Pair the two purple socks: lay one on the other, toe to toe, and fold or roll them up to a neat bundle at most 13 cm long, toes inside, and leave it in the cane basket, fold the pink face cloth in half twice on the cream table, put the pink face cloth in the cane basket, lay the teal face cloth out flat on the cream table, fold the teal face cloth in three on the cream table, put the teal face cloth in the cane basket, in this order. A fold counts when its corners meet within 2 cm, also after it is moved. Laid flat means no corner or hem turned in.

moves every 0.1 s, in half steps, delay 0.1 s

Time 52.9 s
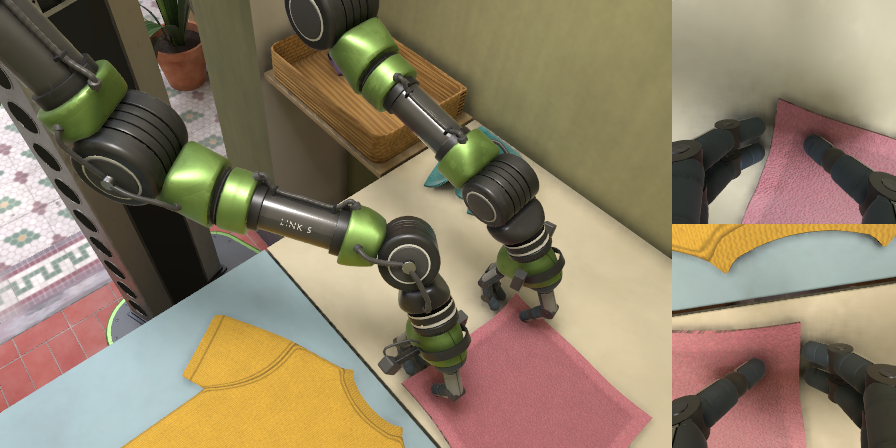C552 R533689330502600497441503581028t500477645i512522646m488522646e441610365 L569689359503600497579496439029t500524645i512478646m488478646e497602429

R500506496t500504500i500496500m500496500 L503506499t500496500i500504500
R500508496t500504500i500496500m500496500 L503508499t500496500i500505500m500505500
R500508496t500504500i500496500m500496500 L504508497t500496500m500505500
R501508494t500504500i500496500m500496500 L504508497i500505500m500505500
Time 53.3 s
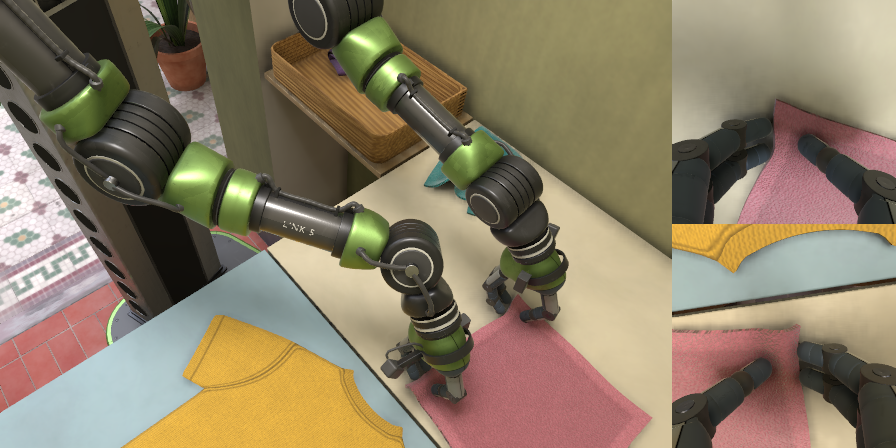C552 R533689329502600497441503581019t500482645i512518646m488519646e442609365 L570689358503600497579496439019t500519645i512482646m488483646e498601427

R503508495t500504500i500496500m500496500 L503508499t500497501i500505500m500505500
R503508495t500504500i500496500m500496500 L503508499t500497501i500505500m500505500
R500510496t500503501i500496501m500496501 Lt500497501i500505500m500505500
Rt500503501i500496500m500496500 L500510500t500497501i500505500m500505500
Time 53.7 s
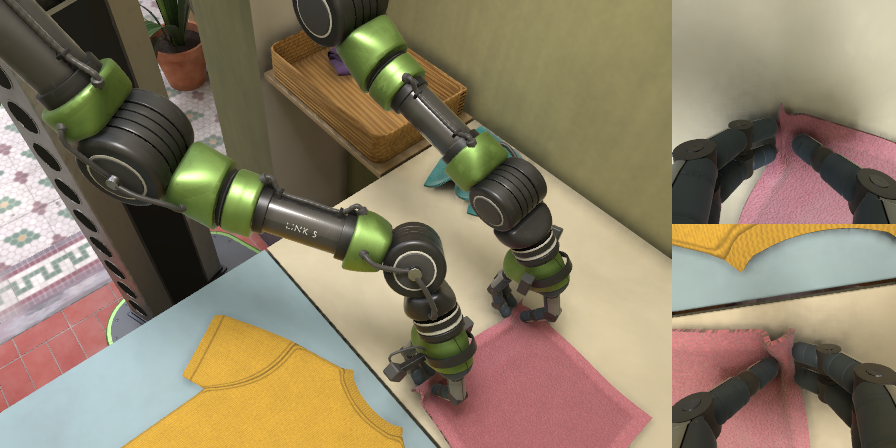C552 R534689328502600497441503581010t500487645i512514646m488514646e443609364 L571689358503600497579496439010t500514645i512487647m488488647e500599426

Rt500503501i500495500m500496500 Lt500496501i500505500m500506500
R497510501t500504501i500495500m500495500 L496508503i500506500m500506500
Rt500499500i500495500m500495500 Li500506499m500506499
Rt500499500i500494500m500495500 L496510505t500501500i500507499m500507499
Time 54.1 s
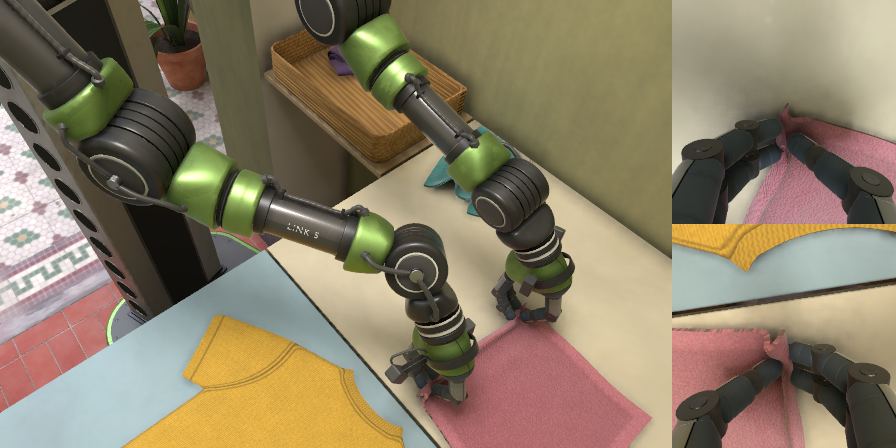C552 R535689328502600497441504581004t500490646i512511647m488511647e443608364 L571688357503600497579496439003t500511646i512491647m488492648e501598425

Ri500493499m500494499 Li500507499m500507499
Ri500493499m500493499 Li500507499
Ri500493499 Lt500495498i500503498m500504497
Ri500492499m500493499 Lt500490497i500506497m500508496
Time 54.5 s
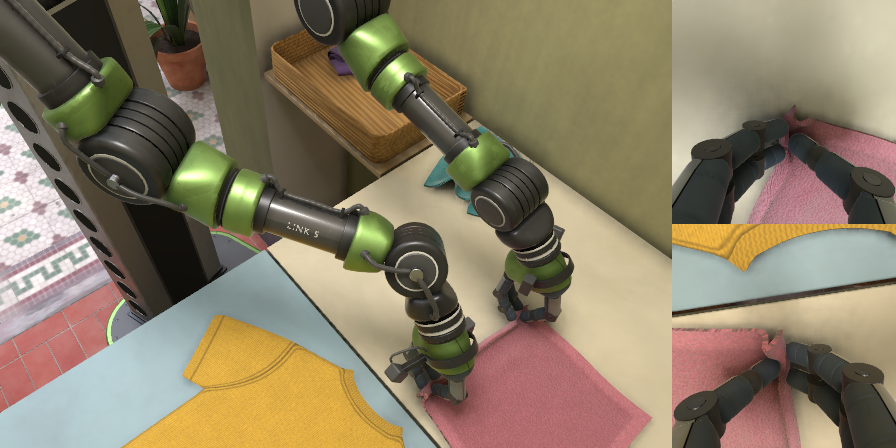C552 R534689328502600497441503581003t500488646i512509648m488507647e444608364 L571688357503600497579496439000t500513646i512495648m488495648e501598425

R496510500 L496510505t500485494i500509495m500511494
R488506510i500496498m500497498 L489504514t500485494i500510495
R478500523t500508497i500493497m500494497 L478498527
R461494543500498500500t500514494i500490495m500490495 L460492550m500512495
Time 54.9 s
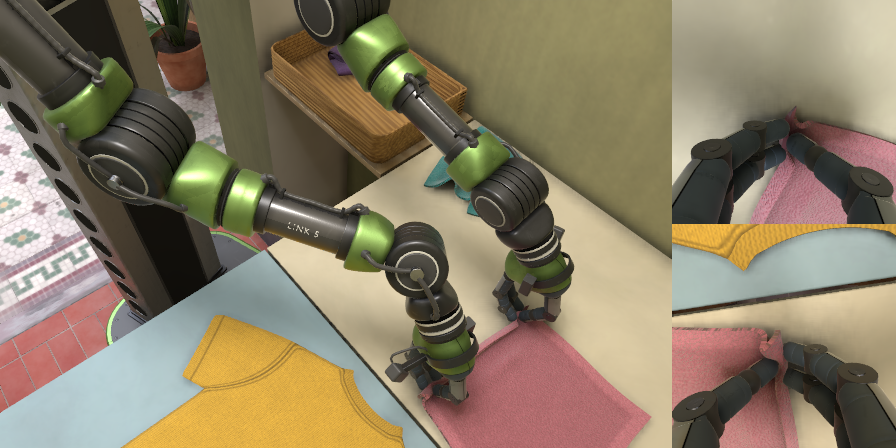C552 R534689328502600497441503581002t500486646i512506648m488505648e443609364 L571689357503600497579496439000t500511645i512496647m488496647e500599426

R444488564500494500500t500517493i500488494m500488495 L443486572502498501500
R433486579502490501500 L426488588502496501500
R427490582502488501500 L418490596502494501500
R427496582502488501500t500515494 L414496598
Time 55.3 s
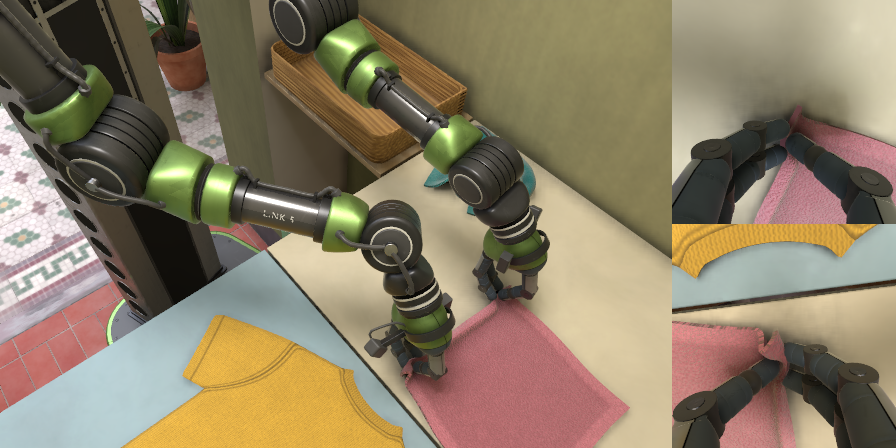C552 R526687338502600497439503579000t500488646i512506647m488504647e431614369 L562687368502600498580497440000t500510645i512496647m488496647e487611439

R427500582502488501500 L417498597501494503500
R428500583502488501500 L417500597501494503500
R428500583503488504500 L415500597503494504500
R428498583503488504500 L415500597504496502500
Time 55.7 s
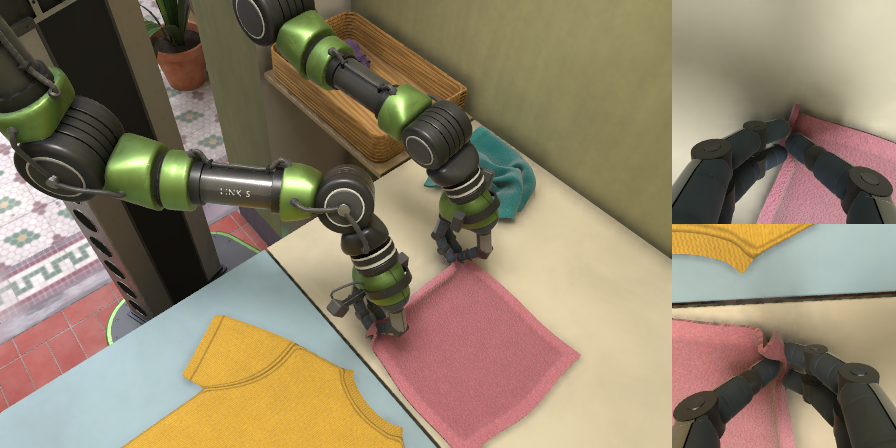C552 R514686352502600498433502574000t500488646i512506647m488504647e416619374 L547686385501600498582498442000t500510645i512496647m488496647e471618456

R427496582502488501500 L415498597504496502500
R428492583502488501500 L416492595502494501500
R428488583502488501500 L416488595502494501500
R432482580502488501500 L420482590502494501500
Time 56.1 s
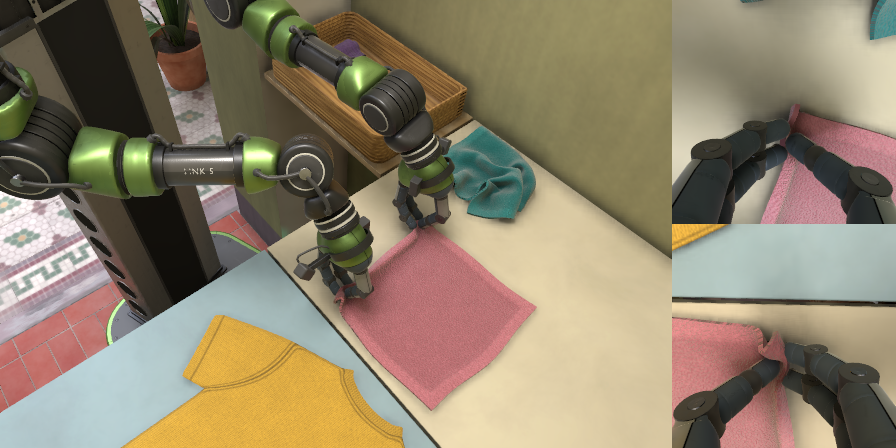C552 R501685367501600499428501569000t500488646i512507647m488503647e402620375 L532685402501600499583499445000t500510645i512496647m488496647e455620471

R435480573502488501500 L428482585
R450484558 L443484568
R465488541502494501500 L459488547501498503500
R481494522 L479494525
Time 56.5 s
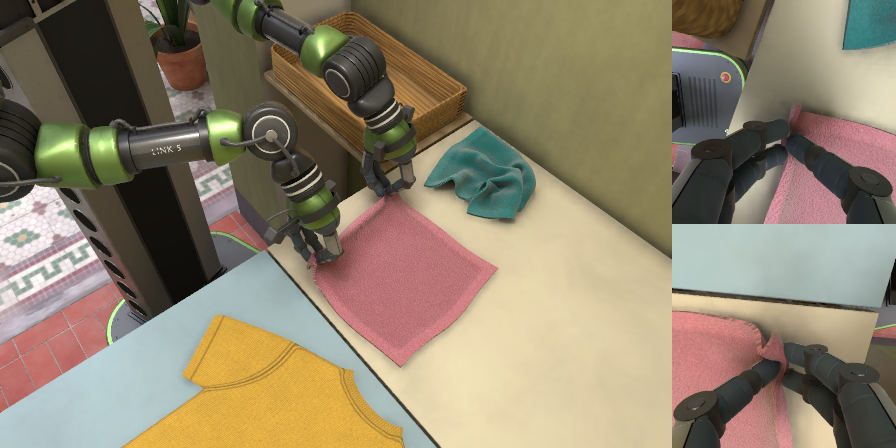C552 R490681380501600499423501564000t500488646i512507647m488503647e392620373 L519681417500600500585500447000t500510645i512496647m488496647e441617484

R491500509
hold
hold
hold
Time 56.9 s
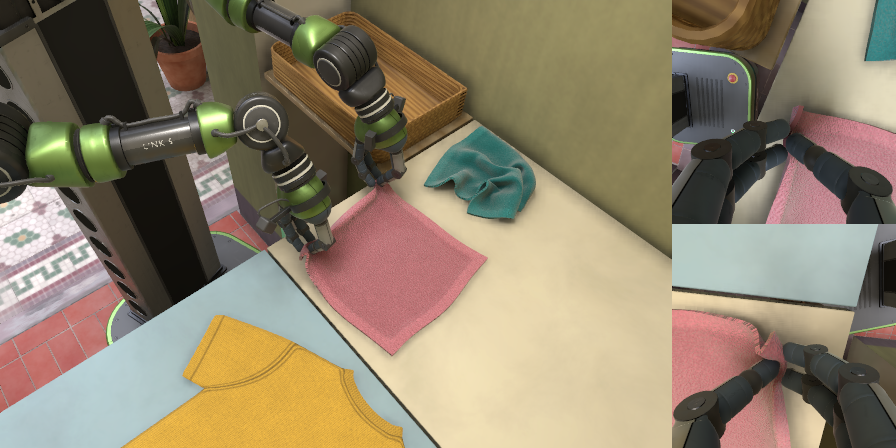C552 R487680383500600500422500563000t500488646i512507647m488503647e390620373 L517680420499600500585501448000t500510645i512496647m488496647e438616486

R504492495501500503500 L504494495502500501500
R511482487503500504500 L511482487504498502500
R523466476506500505500 L524466474507498504500
R534454463509500509500 L536454462510498507500
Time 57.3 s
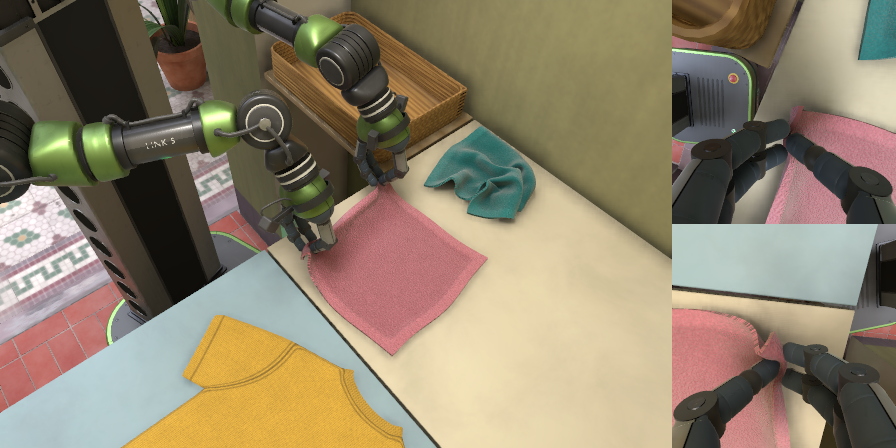C552 R488678382499600501422498563000t500488646i512507647m488503647e391620373 L518678419499600501585502448000t500510645i512496647m488496647e439617485

R548452452512500512500 L551452449511498510500
R557456443513500515500 L560456440514498511500
R562472437514500516500 L567472435516496512500
R564486433514500516500 L570486429518498513500
